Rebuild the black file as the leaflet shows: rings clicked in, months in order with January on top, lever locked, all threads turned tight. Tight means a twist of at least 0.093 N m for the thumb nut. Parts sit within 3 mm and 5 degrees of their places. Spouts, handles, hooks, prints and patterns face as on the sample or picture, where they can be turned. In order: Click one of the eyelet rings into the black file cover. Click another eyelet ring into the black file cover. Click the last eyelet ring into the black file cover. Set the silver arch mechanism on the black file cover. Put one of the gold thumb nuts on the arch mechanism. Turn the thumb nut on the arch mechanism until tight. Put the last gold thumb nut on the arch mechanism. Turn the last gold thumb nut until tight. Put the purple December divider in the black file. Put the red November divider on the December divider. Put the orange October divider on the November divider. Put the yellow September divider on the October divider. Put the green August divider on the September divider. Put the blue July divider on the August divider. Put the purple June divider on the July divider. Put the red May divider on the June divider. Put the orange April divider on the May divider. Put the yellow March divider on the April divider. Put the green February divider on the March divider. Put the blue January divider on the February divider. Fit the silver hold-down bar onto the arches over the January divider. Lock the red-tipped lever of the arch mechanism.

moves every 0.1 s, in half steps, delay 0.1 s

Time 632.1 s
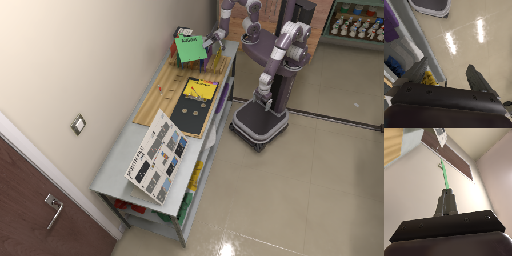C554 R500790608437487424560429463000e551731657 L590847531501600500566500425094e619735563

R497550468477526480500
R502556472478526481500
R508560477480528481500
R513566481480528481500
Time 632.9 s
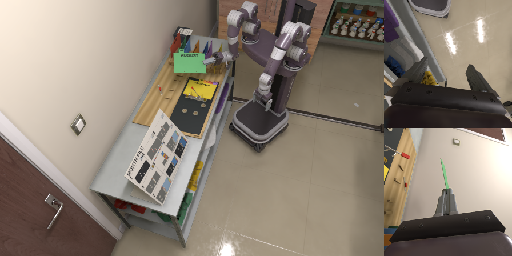C554 R502814597410490458524407472000e554752621 L590847531501600500566500425094e619735563

R540584493482530480500
R541586492482530482500
R543590491484528482500
R541590490485526484500
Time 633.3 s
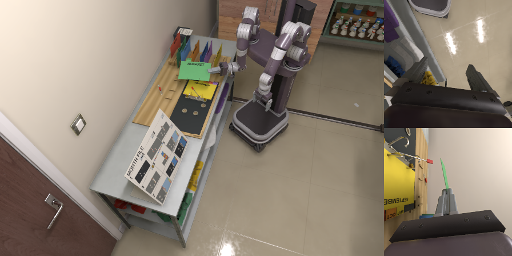C554 R509832595402497480506402481000e566765606 L591847531501600500566500425094e619735563

R534584488487522485500
R519566486493514490500
R505544490496508493500
R500520494
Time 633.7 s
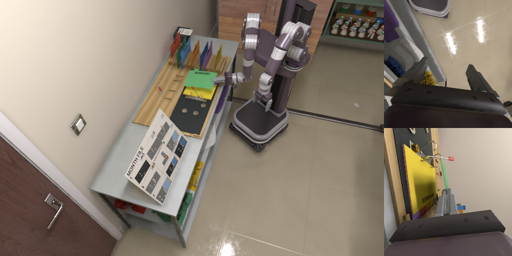C554 R516849592400506496495401490000e575777599 L591848531501600501566500425094e619735563

hold
R501498502
hold
hold
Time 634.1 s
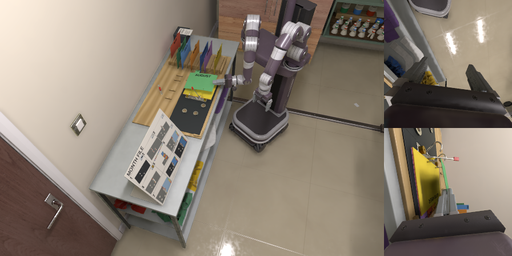C554 R516852591400507497493401491000e575779598 L591848531501600501566500425094e619735563

hold
R499498504
hold
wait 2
R494502485
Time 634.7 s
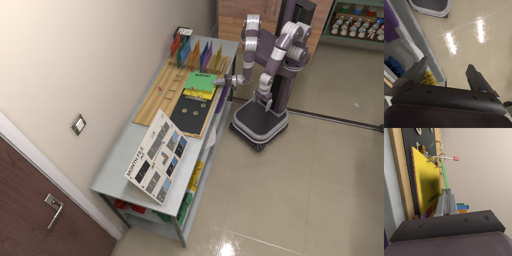C554 R516852591400507497493401491000e575779598 L591848531501600501566500425094e619735563

R489506470
R489508470500498500500
R494506479
R498506492
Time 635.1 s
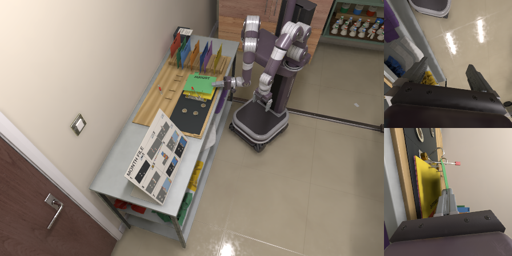C554 R514853587400507497493401491000e574781597 L591848531501600501566500425094e619735563

R499510498
R501514502
R501516502
R501520502
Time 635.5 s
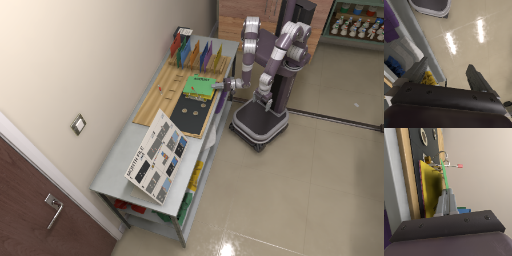C554 R514856585400507497493401491000e574783597 L591848531501600501566500425094e619735563

R501522502
R501520502
R502516499
R502510501
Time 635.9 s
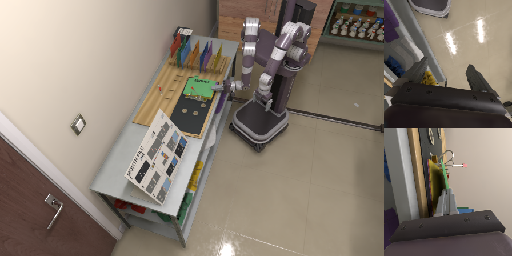C554 R514860585400507497493401491000e574788596 L591848531501600501566500425094e619735563

R501502502
hold
hold
R501498502500500500510
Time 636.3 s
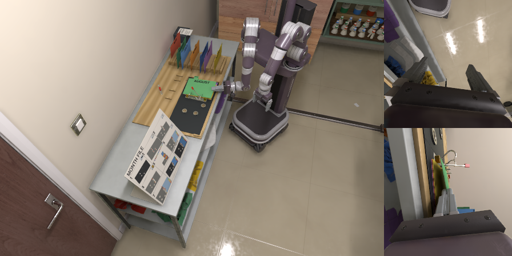C554 R514862585400507496493401491000e574789596 L591848531501600501566500425094e619735563

R501498502500500500509
hold
hold
R503498503
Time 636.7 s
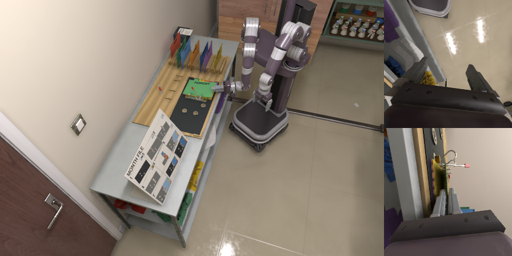C554 R514862585400507496493401491009e574789596 L591848531501600501566500425094e619735563

R515498508
R531498512
R546498516
R552492520
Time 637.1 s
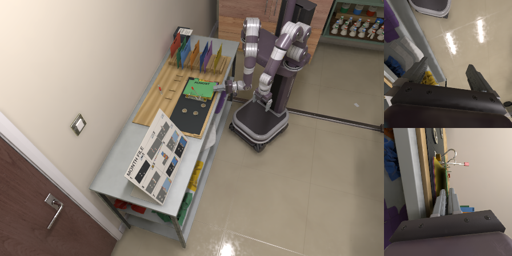C554 R518861586400507496493401491009e576789596 L591848531501600501566500425094e619735563

R533460521502498501500
R511426522509494502500
R485404525515490502500
R464396527520488503500
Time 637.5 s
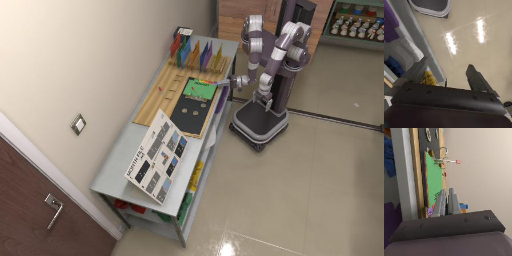C554 R524854590400507494494401488009e582781597 L591848530501600501566500425094e619735563

R450398529526484503500
R441404532528482504500
R434410536531482506500
R431416541533480505511
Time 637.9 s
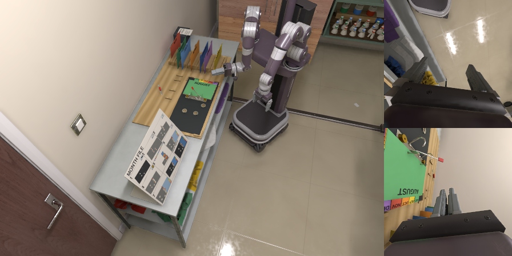C554 R513831596402508482498405468009e573760607 L591848531501600501566500425094e619735563

R430424546533480505500
R431432549531480507500
R435440555532480509500
R438446558532478509500
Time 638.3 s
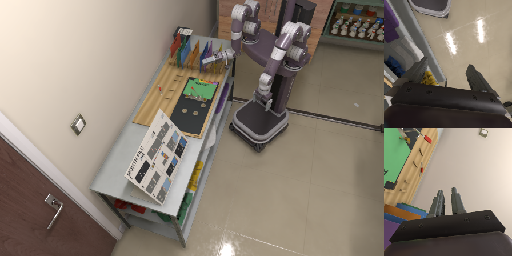C554 R500818604405510471506414449020e559743625 L591848531501600501566500425094e619735563

R441454561532478509500
R444460566532478509500
R449468573532478509500
R454476578532476509500
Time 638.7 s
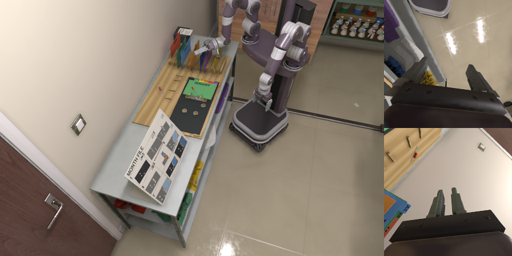C554 R486807618410513457523432431020e551733647 L590847531501600501566500425094e619735563

R460482583530476510500
R465490587529476512500
R471498592529474512500
R478506594527474513500
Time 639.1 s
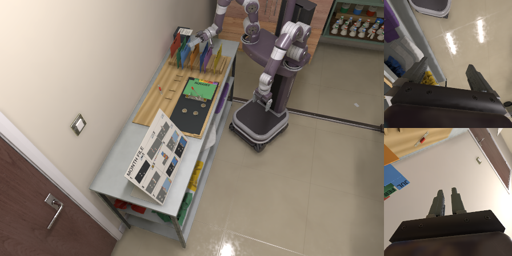C554 R477805636418516445541450424020e549730665 L590847531501600501566500425094e619735563

R485514598526474511500
R490520601524472512500
R496528601522470512500
R501534602523470514500
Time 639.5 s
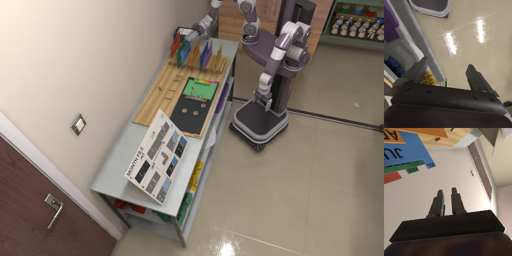C554 R473808657429521433561469427020e544734682 L590847531501600501566500425094e619735563

R507540600523470514500
R510546597520468513500
R513556594518468511500
R516564591518468511500
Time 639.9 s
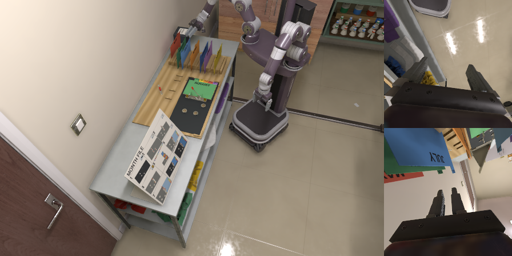C554 R474817678444525421579486440020e539744699 L590847531501600501566500425094e619735563

R517570585518468511500
R515578573515468510500
R513590552513472509500
R510594533510476507500
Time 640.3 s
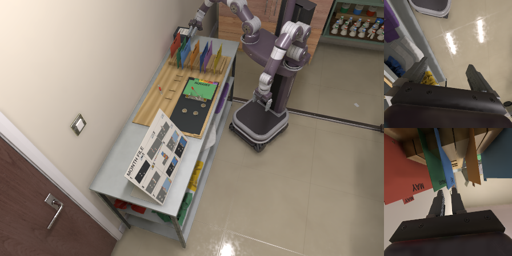C554 R477831694459531414590498457020e535762714 L590847531501600500566500425094e619735563

R503576510507484504500
R498550492505494503500
R496522487
R500506492
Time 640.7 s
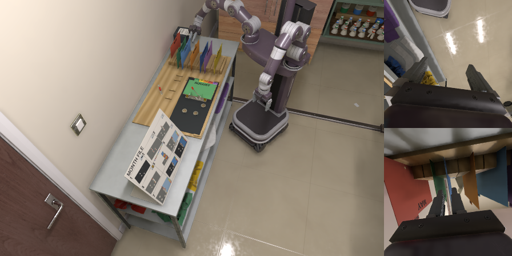C554 R478848698469534411595503468020e531777718 L590847531501600500566500425094e619735563

R501498498500500500500
hold
R501498498
R499500490
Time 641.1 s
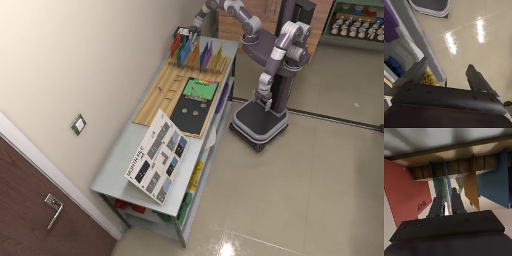C554 R478848698469534411595503468020e531778718 L590847531501600500566500425094e619735563

R496504480499498498500
R496506472
R495508468
R494506473498500501500
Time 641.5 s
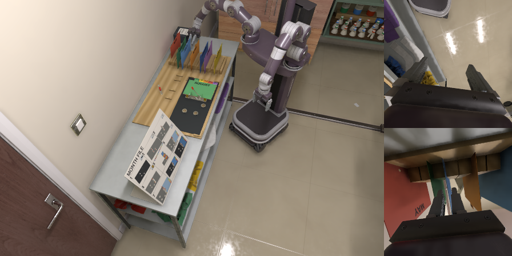C554 R477850693470534411595502469020e529778717 L590847531501600500566500425094e619735563

R494504481
R499502490
hold
hold
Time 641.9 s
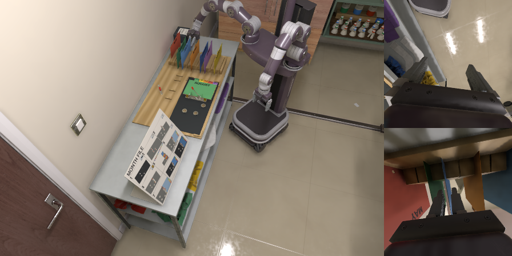C554 R476851690470533411595502469020e528779715 L590847531501600500566500425094e619735563

R502498499500500500480
hold
hold
hold
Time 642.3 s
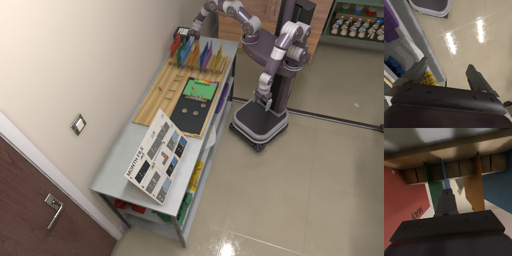C554 R475851690470533411595502469000e528779715 L590847531501600500566500425094e619735563

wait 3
R504496499
R505496496
hold
hold
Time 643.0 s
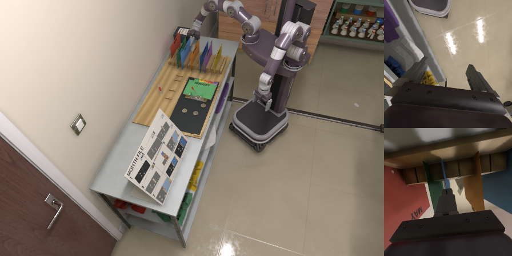C554 R476851690470534411595502469000e528778714 L590847531501600500566500425094e619735563

R504480499
R504460499
R504432499
R503412497
